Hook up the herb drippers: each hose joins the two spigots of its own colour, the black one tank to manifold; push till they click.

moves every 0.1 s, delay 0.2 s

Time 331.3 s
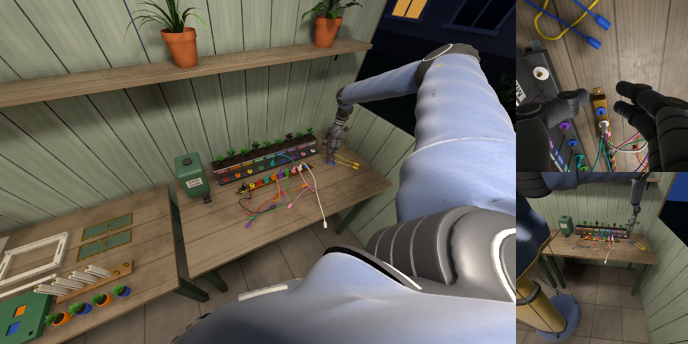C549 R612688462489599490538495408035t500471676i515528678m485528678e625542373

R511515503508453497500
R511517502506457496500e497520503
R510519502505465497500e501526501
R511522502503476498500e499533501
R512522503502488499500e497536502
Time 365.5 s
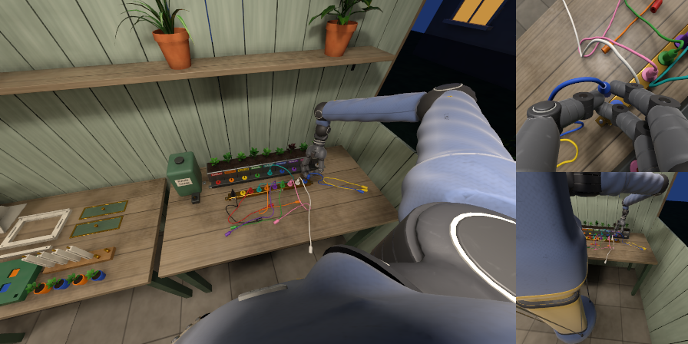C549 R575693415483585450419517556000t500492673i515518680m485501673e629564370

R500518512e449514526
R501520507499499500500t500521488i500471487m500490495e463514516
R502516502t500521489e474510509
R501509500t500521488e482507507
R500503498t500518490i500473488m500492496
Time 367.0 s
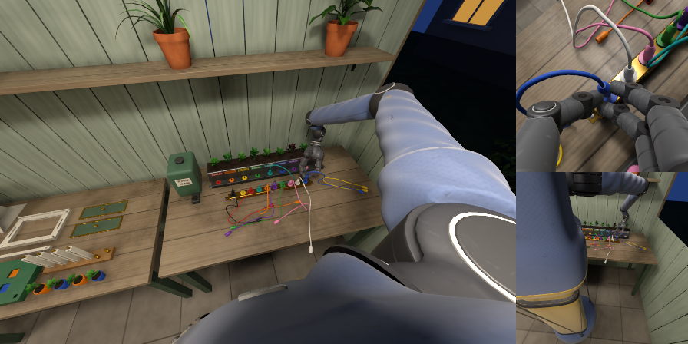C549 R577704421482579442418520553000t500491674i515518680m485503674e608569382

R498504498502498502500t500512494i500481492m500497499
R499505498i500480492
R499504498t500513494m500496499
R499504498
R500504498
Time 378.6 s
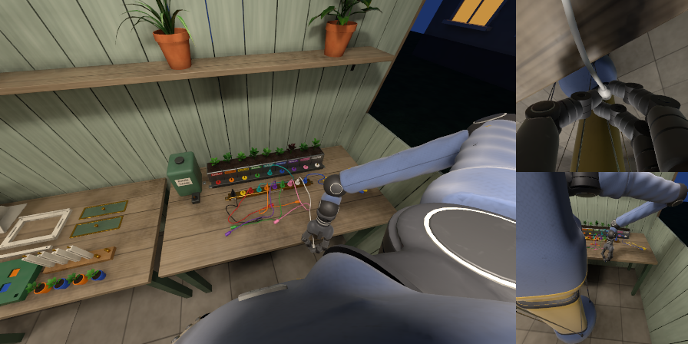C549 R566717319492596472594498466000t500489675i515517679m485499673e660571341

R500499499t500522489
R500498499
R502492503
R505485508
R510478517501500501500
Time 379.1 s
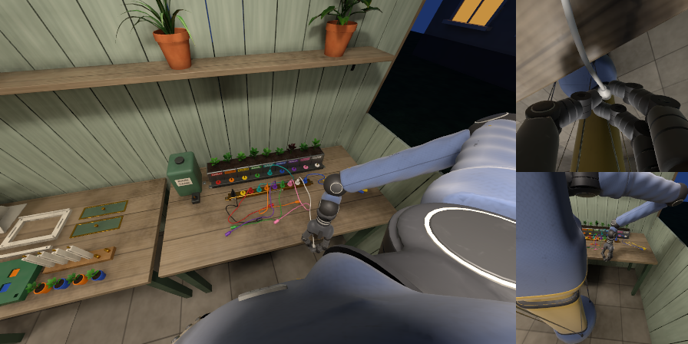C549 R566717319492595471594498467000t500489675i515517679m485499673e661570341

R514473528503499501500
R521471540507497502500i500468484
R527472549511495504500
R531476553513494504500
R532480555515494504500
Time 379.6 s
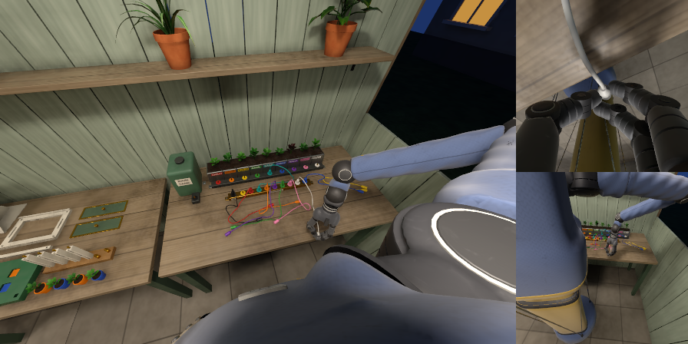C549 R575704335490597478595503470000t500489675i515517679m485499673e673561325

R532481558517493504500
R532482559517493504500e517491459
R533482559517493503500e515494463
R533482560518493502500e512498467
R532483559518493502500
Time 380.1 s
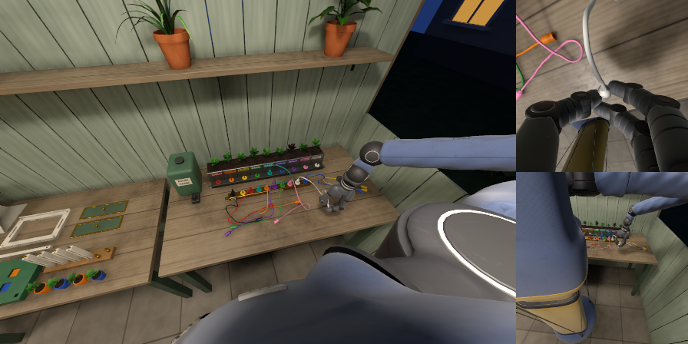C549 R592693368482598505597518485000t500489675i515517679m485498673e683555304

R530483562519494501500
R522486565519494501500
R514490569519494500500
R503496571519494500500
R494501571519494499500
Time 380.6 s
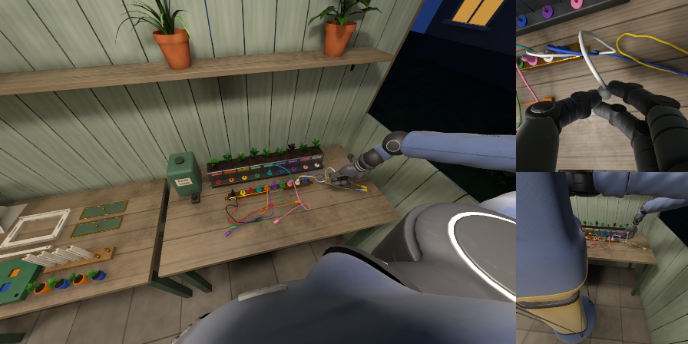C549 R607685405477591534597523505000t500489675i515517679m485498673e684555299

R489506567517495499500t500521490i500467483m500490495
R487512560514497499500
R487520548509499499500
R489527536505500500500
R492529523503500500500e479510538
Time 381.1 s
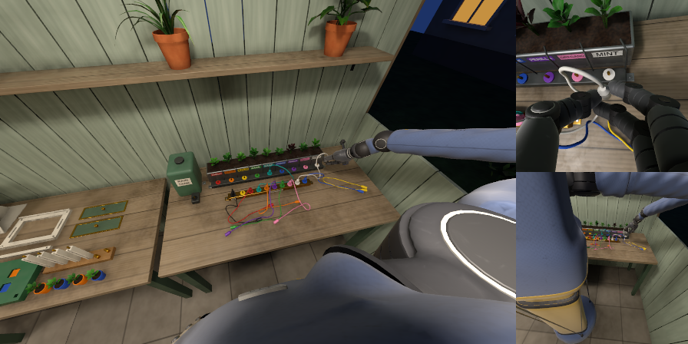C549 R604688441474579555596518520000t500488675i515517679m485498673e676559319

R495529512
R496522505
R497516500
R499507499
hold
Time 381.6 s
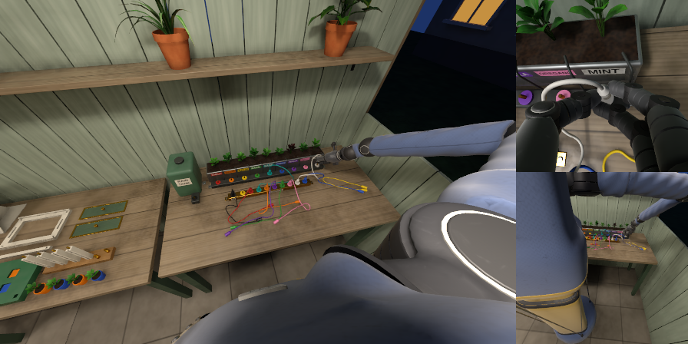C549 R602703451474578557596518521000t500488675i515516679m485498673e668563331

hold
hold
hold
hold
R497499500499502502500t500528485i500463479m500486491
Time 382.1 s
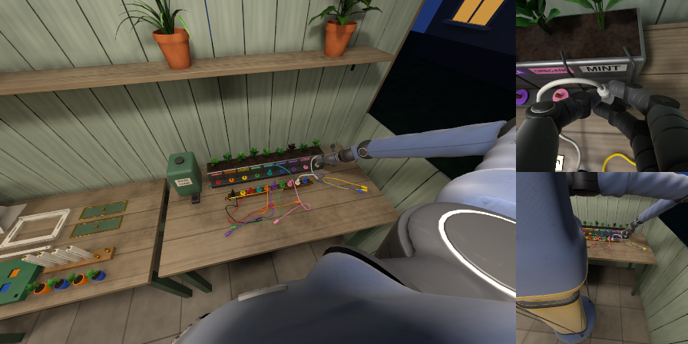C549 R601704451474578557596518520000t500488675i515516679m485498673e668563332

R496501500497504504500t500529484i500462478m500485491
R497502500498503503500
R499503499
R500504499
R500504499
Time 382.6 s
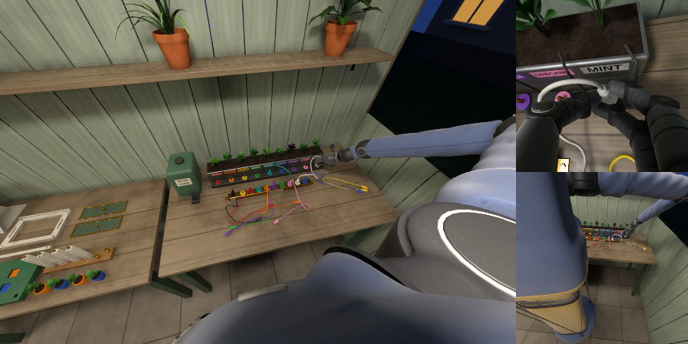C549 R600706452473578556596522516000t500488675i515516678m485497672e667564333

R500504499
R499505499
R499508499
R499510500
R498511500
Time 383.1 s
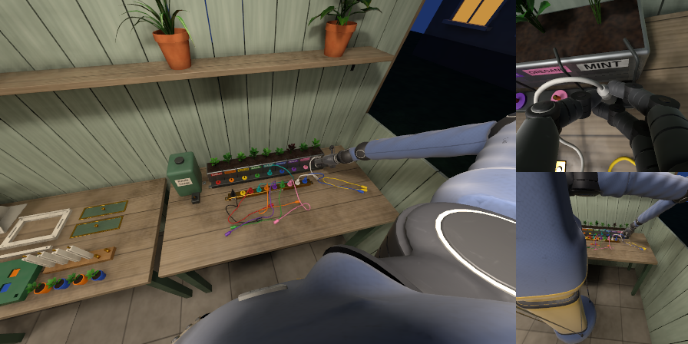C549 R601709452473578557596522516000t500488675i515516678m485497672e666565336

R499514500t500534479i500468485
R499514500
hold
hold
R499512501
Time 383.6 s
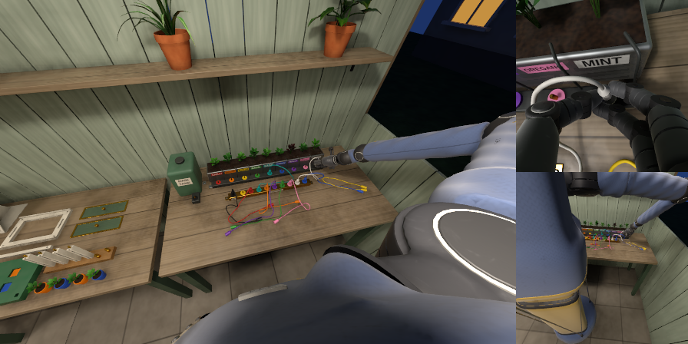C549 R601710454473577558596522516000t500489674i515517678m485497672e665566338

R499513501
R499514501
R499515501
hold
hold
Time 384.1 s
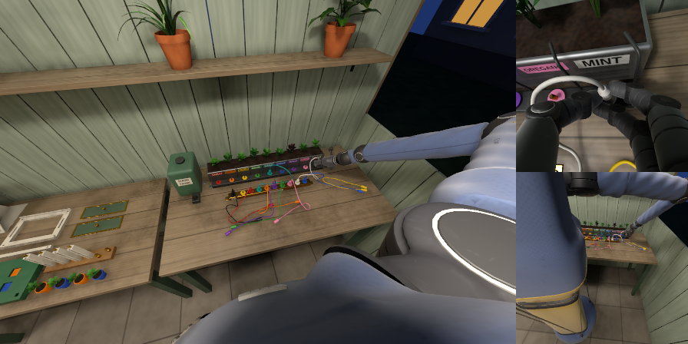C549 R601711454473577558596522516000t500489674i515517678m485497672e665566339

hold
R499507500t500517492i500482494m500492496
R500500499t500500501i500499500m500499500
R500498499t500499500i500501500m500501500
R499497499t500498500i500502500m500503500
Rt500498499i500503500m500504500
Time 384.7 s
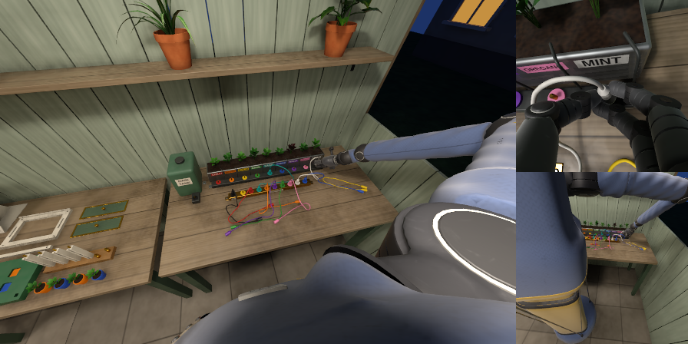C549 R601710452473578557596522516000t500487675i515518678m485498673e665565336

R498495499t500492500i500507500m500515502
R499492499499500499500t500488501i500508500m500520504
R500490499498500499500i500505500m500519504
R500489499498499499500t500496501i500499500m500513503
R500489500497499498500
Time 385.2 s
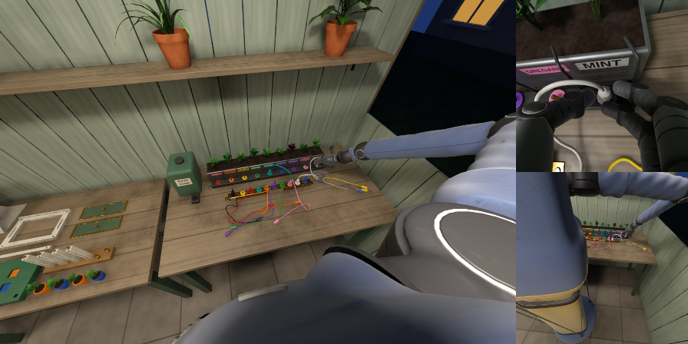C549 R601708452473579555596521516023t500476676i515526678m485516676e666564335

Rm500504501
R500498500
R500500499
hold
hold
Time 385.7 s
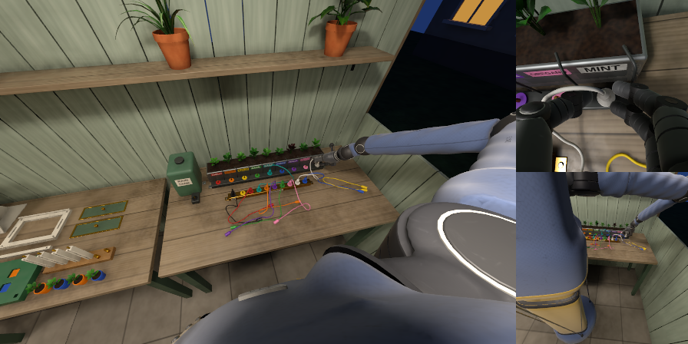C549 R601706452474581553597520516025t500476676i515523678m485523678e666564335

Rt500503501i500495500m500497501
R500497498500500499500t500504501m500496501
Rt500504500i500494500m500495500
Rt500506500i500494500m500494500
R499498499t500506500i500494500m500494500
Rt500505500i500494500m500494500
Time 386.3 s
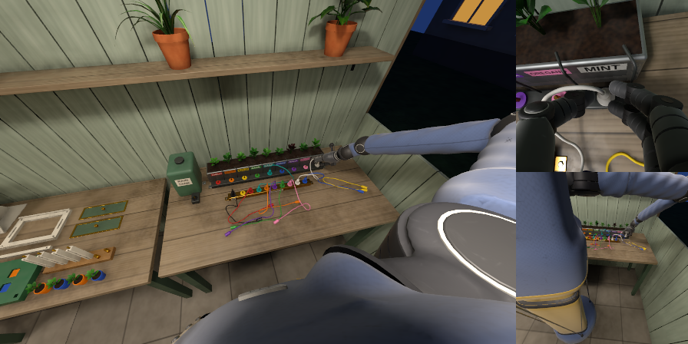C549 R601705452475581553597519516015t500480677i515517678m485518678e666563334

Rt500506500i500494500m500494500
Rt500506500i500494500m500494500
Rt500506500i500494500m500494500
Rt500506498i500495498m500494498
R499499499t500507497i500493497m500493497
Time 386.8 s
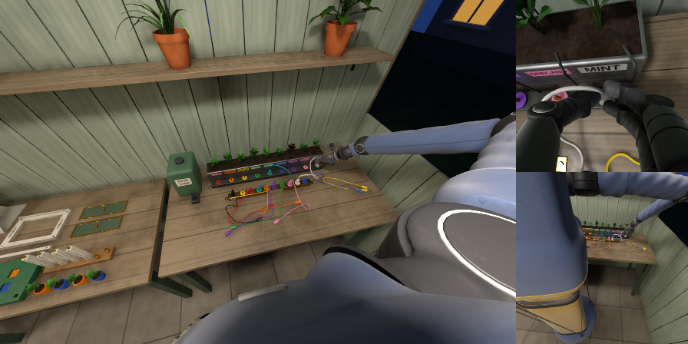C549 R601705452475581553597519516001t500488678i515510679m485511679e666563334

Rt500508497m500493497
hold
R499499499
R499501499t500507497
R499504499
R498506501
R498508502
R497509501
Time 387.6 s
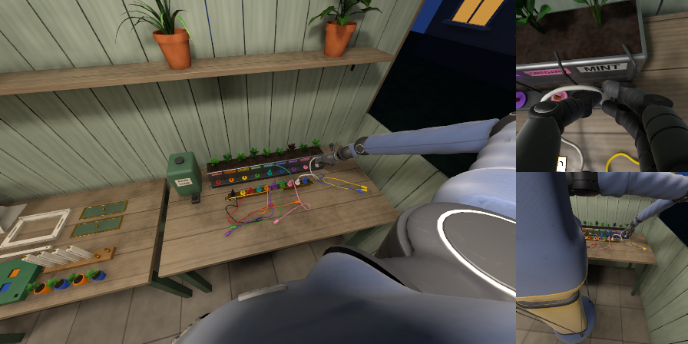C549 R601706453475581553597519516000t500488677i515509678m485510678e666564336

R496509500
R496510499
R497511498
R498511497
R499512498
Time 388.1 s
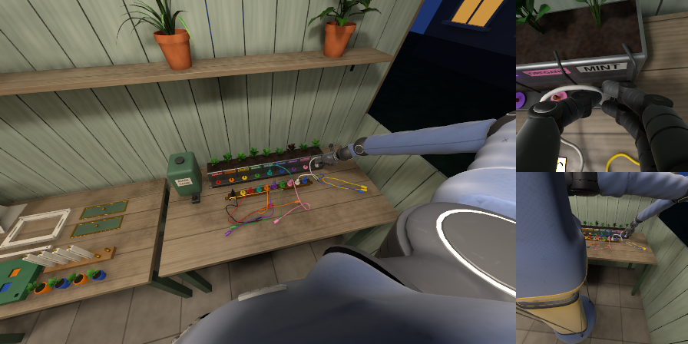C549 R601706454475581554597519516000t500488677i515509678m485510678e665564337

R500512499
R501513500
R500514501
R500514503
R498515504
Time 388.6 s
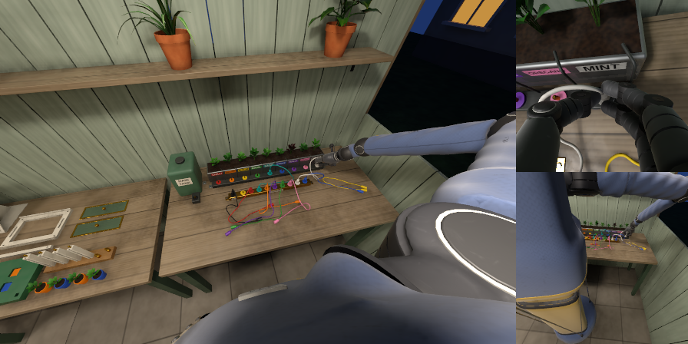C549 R602706454475580554597520516000t500487677i515508678m485509678e666564337

R497516504
R496517503
R495517503
R496518502
R497518501
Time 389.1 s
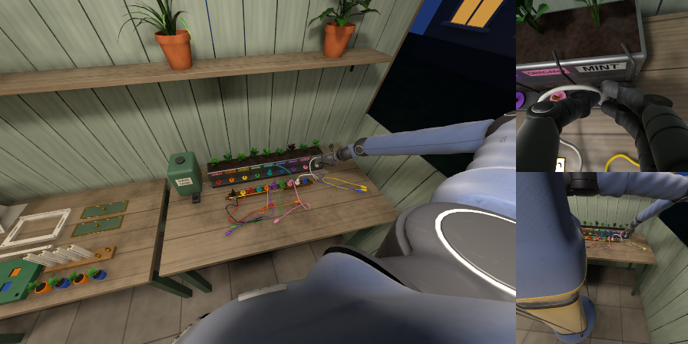C549 R602707455475580554597520516000t500487677i515508677m485509677e665565338

R498512500
R498506499
R498503499t500504499i500500499m500499500
R498502499t500495499i500509500m500507500
R498501499t500489500i500514501m500513500
R498499499t500487500i500514501m500514500
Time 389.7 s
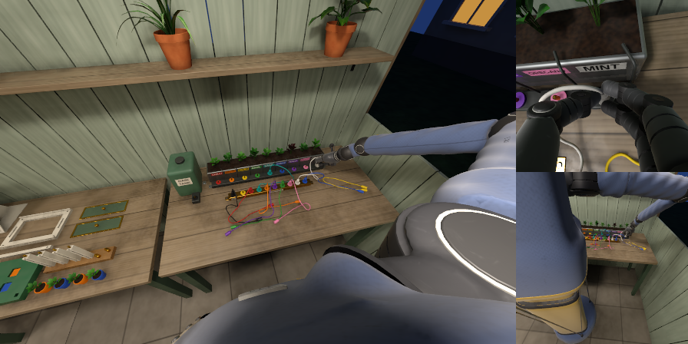C549 R601706453475581553597519516000t500487677i515509677m485510678e666564335

Ri500510500m500509500
R499494498t500496500i500504500
Rt500499500
R500496498t500501500
hold
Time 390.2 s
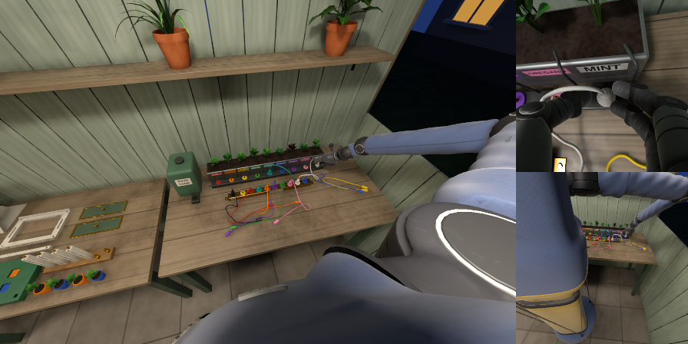C549 R601706452475581553597519516027t500474677i515524678m485523678e666564334

hold
hold
R501492494
R503484489
R507473483
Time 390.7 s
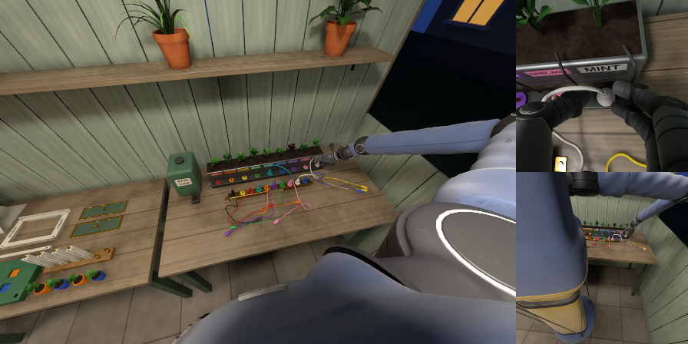C549 R601705452475581553597519516026t500475677i515524678m485523678e667563333

R507464477
R508459474499501502500
R505458475497502503500
R498465474494503505500
R489473473491505509500
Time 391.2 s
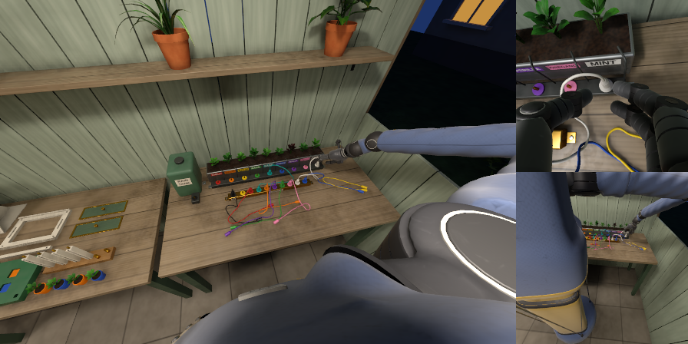C549 R605688442475581553597521515026t500475676i515524678m485523678e677558316

R476485466484509514500
R463494457477513518500
R452502451470517521500
R446509447465520521500
R442512445462520518500
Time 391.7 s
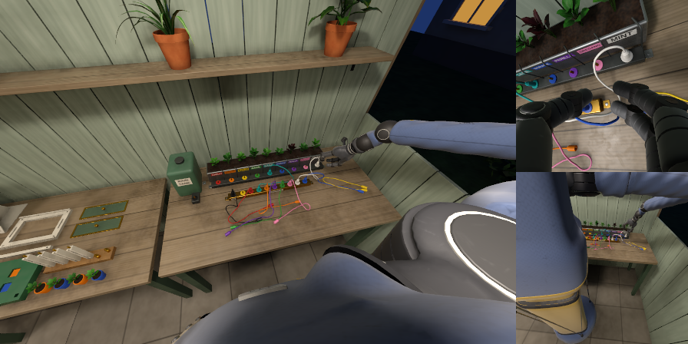C549 R593679422462586534589544489026t500475676i515524678m485523678e679556312

R443513446462519515500
R444513448461518512500e481506536
R445513449460517509500e477506541
R446512451460516505500e474510541
R448513451461514502500e471513543
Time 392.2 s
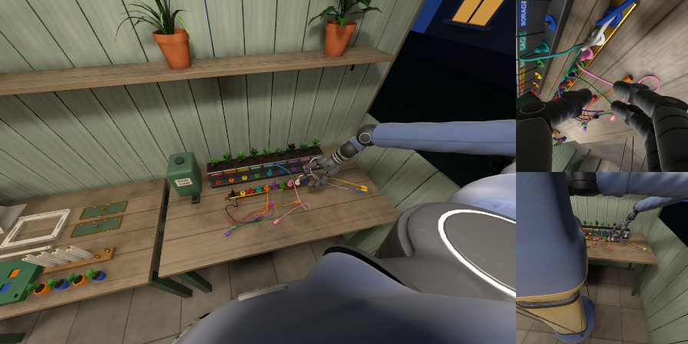C549 R562687392442581491560536429026t500475676i515524678m485523678e671560328

R451515453462512500500
R454518457465510498500
R459522460473507497500
R465523467483504498500
R474523473491502499500
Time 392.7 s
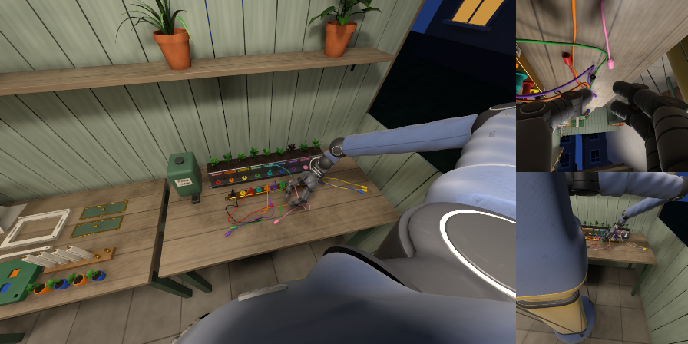C549 R536695366436563455540478411026t500475676i515524678m485523678e655568347

R482522480e485515513
R488517486e490510508
R492511492500501500500e493509505
R496505495e496504503
hold
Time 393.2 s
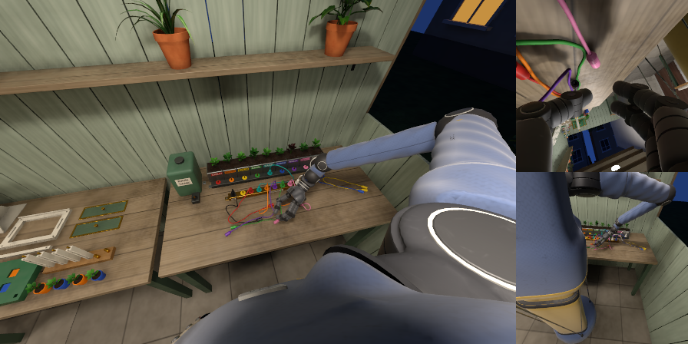C549 R525706355436558450537466414026t500475676i515524678m485523678e648576354

hold
hold
R499502499
R499507500500499500500
R499514501500497500500
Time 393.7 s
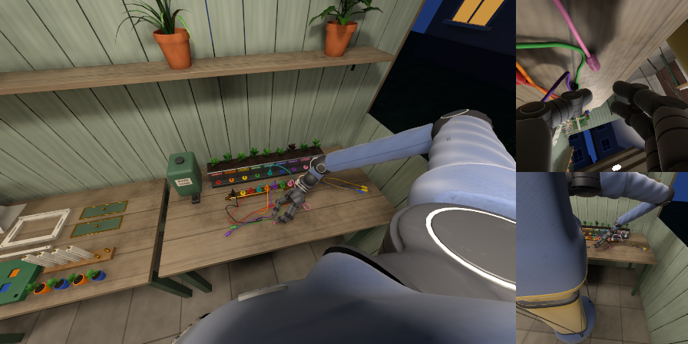C549 R525707355435558450537466413026t500475676i515524678m485523678e648576354

R500519502500497500500
R499519501501497500500
R500516500
R499511498t500505499i500496499m500497499
R500506498t500503500i500496500m500497500
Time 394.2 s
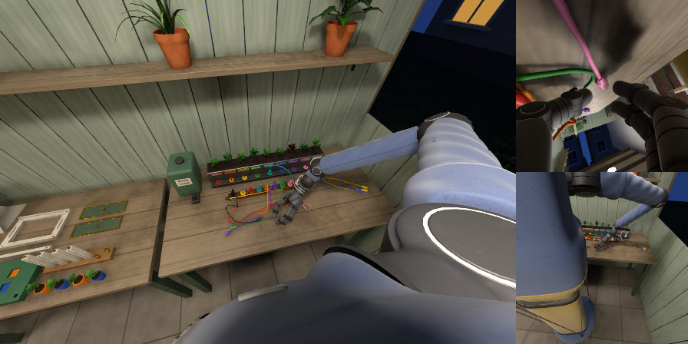C549 R525717356437558447541467415026t500475676i515524678m485523678e642581358

R501505496t500503501i500495500m500496500
R502504495t500502501i500501500m500497500
Ri500501500m500496501
R502503495t500502502m500496501
Rm500496500
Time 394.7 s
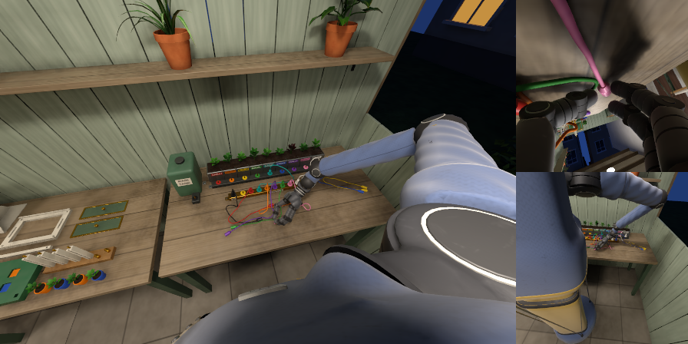C549 R525718356437557448541468415014t500483675i515522678m485519678e642582359

R502502495t500502502m500494500
Rt500503501m500494500
R501502496t500503501m500495500
R501502497t500504501m500494500
R502501498t500504501m500494500
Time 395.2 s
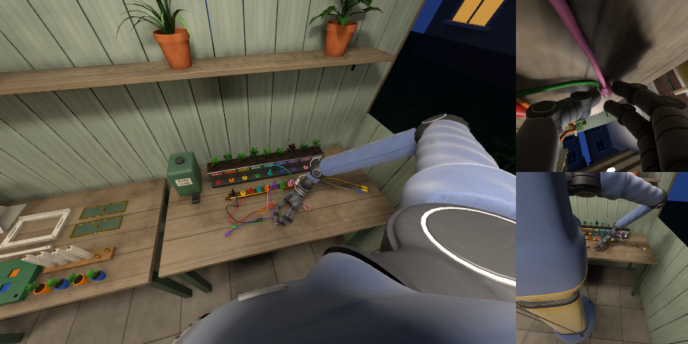C549 R525718355437558448541468415006t500489676i515523678m485512678e642582358

Rt500499501m500494500
Rt500498500m500494500
R501501498t500511495i500490497m500492496
R502501499t500522488i500481493m500485491
R502498499t500530483i500474490m500479487
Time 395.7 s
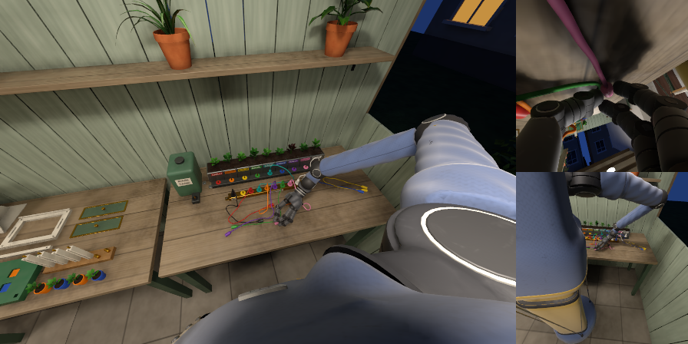C549 R526719355437557448541467415000t500491676i515524678m485504678e642582358

R501495499
R500491499
R499488499t500521488i500479492m500484492
R499488498t500516491i500483494m500489494
R499490498t500511495i500487496m500493497
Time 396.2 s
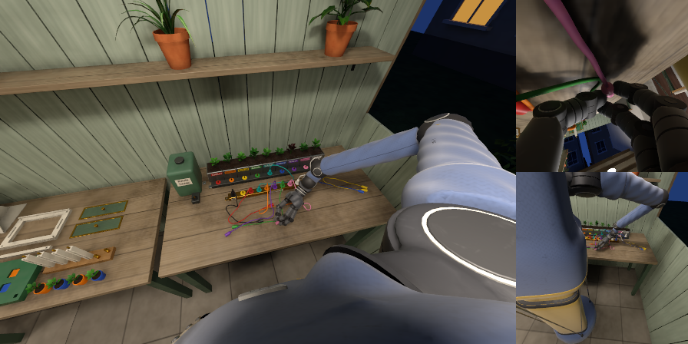C549 R526716355437558448541467415000t500495675i515523678m485503677e643580357

Ri500488496
hold
hold
R504493502
R509487505
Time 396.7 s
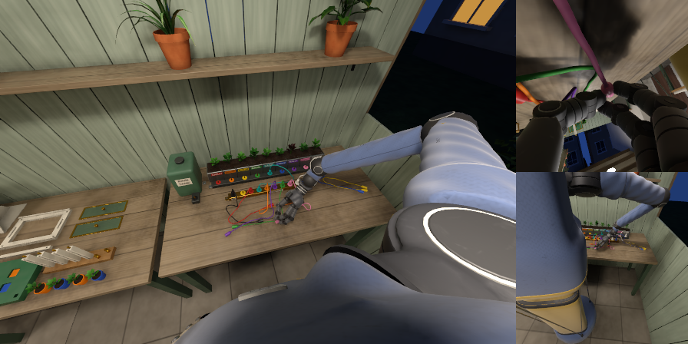C549 R526714355438558448541467415000t500494676i515523678m485504677e644579357

R517481511502499500500
R525477516506499501500e516480489
R533475521515497501500
R538475525523495501500
R543475526528493500500
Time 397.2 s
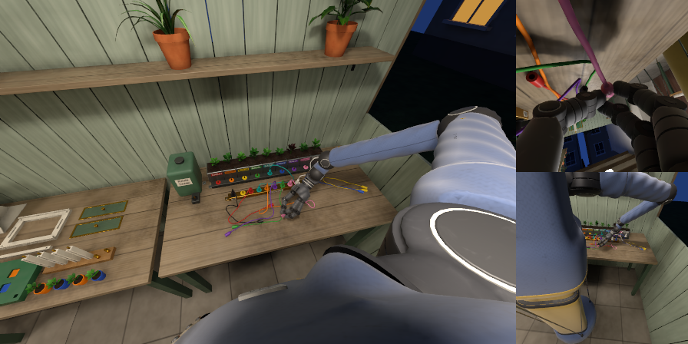C549 R538704363438563453543478412000t500494676i515523678m485504677e653570349

R545477528531491499500t500515492i500485495m500490495
R547478530533490497500t500518490i500483494m500487493
R548478531533489494500t500520488i500481493m500485492
R548478532533487492500t500523487i500478492m500483491
R547478535533486490500t500525485i500476491m500482490
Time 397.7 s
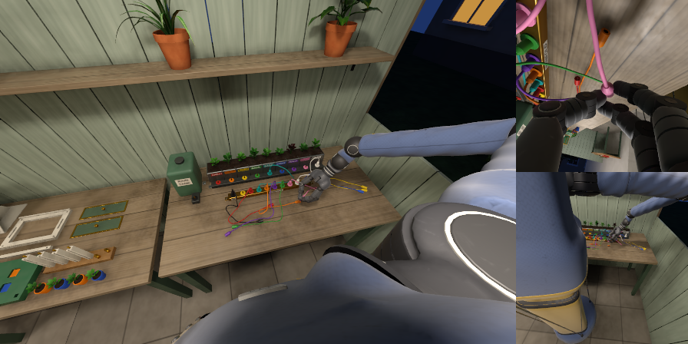C549 R563692381445583488557526423000t500495675i515523678m485503677e673559325

R541481538532487488500t500526484i500475490m500481489
R532484543530487486500
R520489550528487484500
R509494555527487482500m500481490
R497499557526488480500
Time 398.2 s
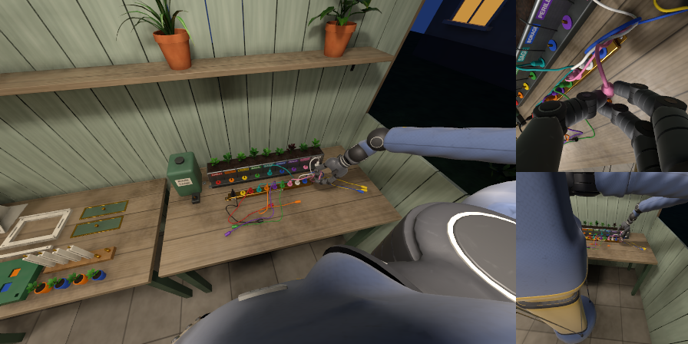C549 R584684406463589527582545464000t500496675i515523678m485503676e680556311

R489503557525488479500
R486508552520490482500e477508543
R487513545515494486500e475507542
R489519539510497491500e474508540
R491527530505499495500e474510537
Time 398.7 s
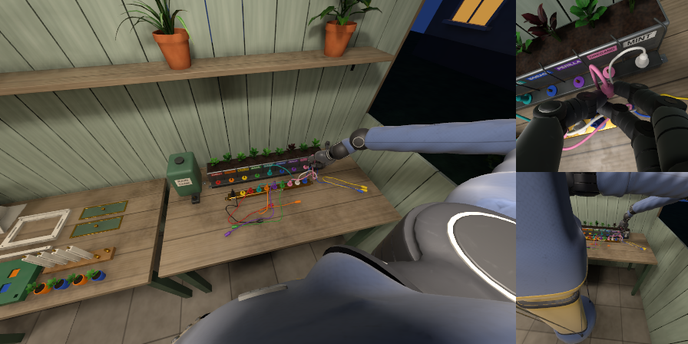C549 R581687436484582555597522496000t500496675i515523678m485503676e670559329

R493530519
R495527511
R498521503501500500500
R498513501t500523486i500476491m500483491
R499506499t500518490i500481493m500487493
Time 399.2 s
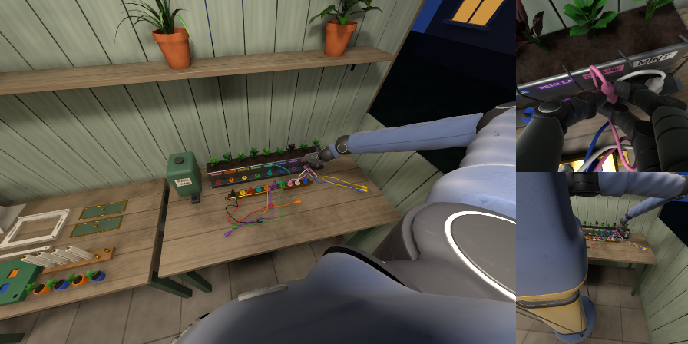C549 R578701446487580559598518498000t500496675i515523678m485503676e661563342

R498501499t500513493i500485495m500491496
Rt500511495i500487496m500493497
Rt500511495
hold
Rt500513493i500486495m500491495
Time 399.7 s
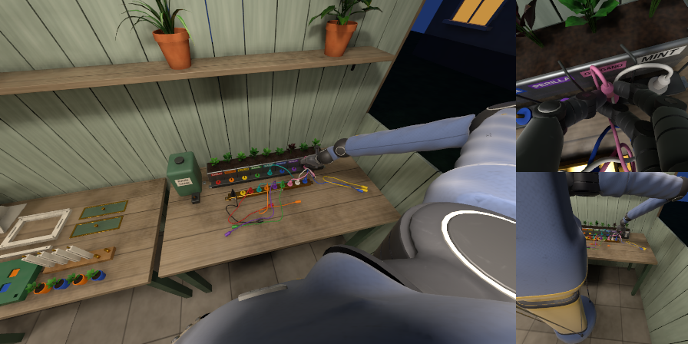C549 R578703446487580559598518498000t500495675i515523678m485503677e660564343

R500502498502500501500t500515492i500485495m500490495
R500505498504500502500
R500506498t500517491i500483494m500489494
R499505499t500515492i500484495m500490495
R499504499
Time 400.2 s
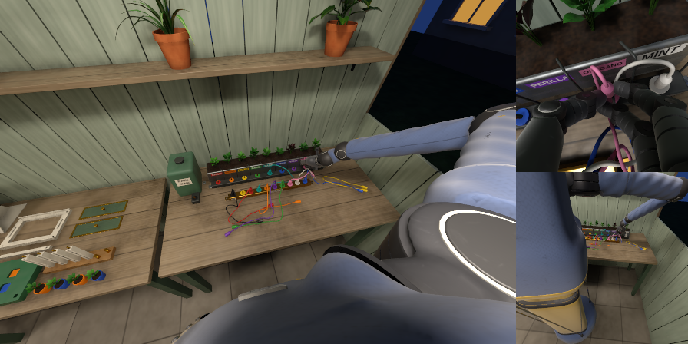C549 R578705446485578561598520498000t500495675i515523678m485503677e660566343

R499504499
R500505499
R500506499t500517491i500483494m500489494
R500507499t500520489i500480493m500486493
R499510500t500523486i500477491m500483491
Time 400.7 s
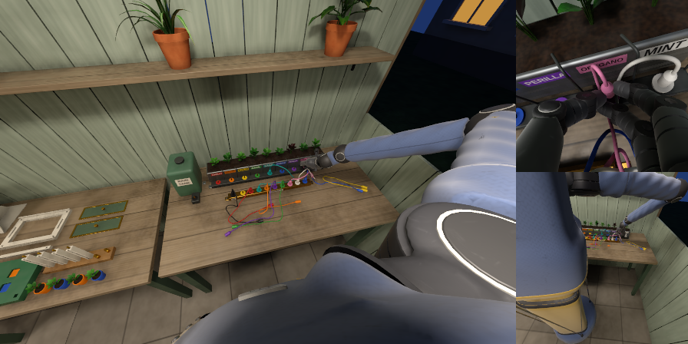C549 R578708447485577562598520498000t500495675i515523678m485503676e659567344

R499512501t500526484i500474490m500481490
R499514501t500529481i500472488m500479488
R499514501t500532479i500469487m500477487
R499514501
hold
